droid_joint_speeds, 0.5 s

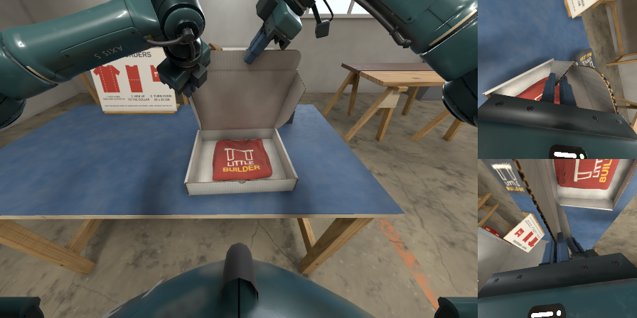R joints 107 24 -70 73 -78 79 -48, 564 -25 351, 34 56 -76, -89 -6 -44, 3. L joints 107 28 -81 98 -116 102 122, 553 134 277, 64 23 -73, 70 -57 43, 10. Torso joints 289. Base. Head 0 42. Camera 112 0 424, 74 0 -67, 0 -100 0

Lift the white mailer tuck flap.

[0.00, 0.00, 0.00, 0.00, 0.00, 0.00, 0.00, 0.97, 0.05, 0.09, -0.02, 0.06, 0.06, -0.08, -0.56, 0.77, 0.000, 0.000, 0.000, 0.000, 0.00, 0.00]
